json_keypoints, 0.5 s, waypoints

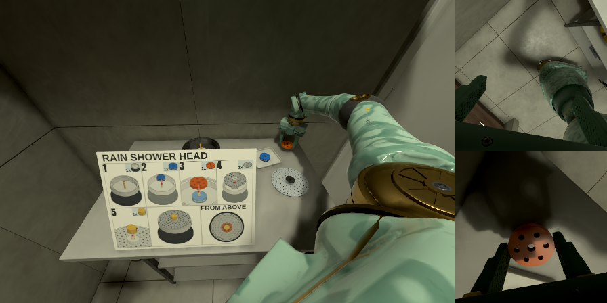R 405 -687 44, 0 2 -100, -98 -20 0, 55. L 344 386 351, 0 0 -100, 0 -100 0, 110. Base. Head -41 42. Camera 135 -55 545, 56 -49 -67, -66 -75 0
{"right": {"points": [405.6, -688.4, 163.8, 441.9, -679.0, 43.7, 368.1, -694.3, 43.9]}, "left": {"points": [343.5, 385.9, 471.2, 343.5, 320.6, 351.4, 343.7, 450.6, 351.0]}, "base": [0.0, 0.0, 0.000], "head": [-0.716, 0.733]}

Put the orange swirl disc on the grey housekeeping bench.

{"right": {"points": [403.8, -692.7, 130.0, 433.9, -685.2, 10.1, 373.8, -697.7, 9.9]}, "left": {"points": [343.8, 386.2, 471.0, 343.7, 320.9, 351.1, 344.0, 450.9, 350.8]}}
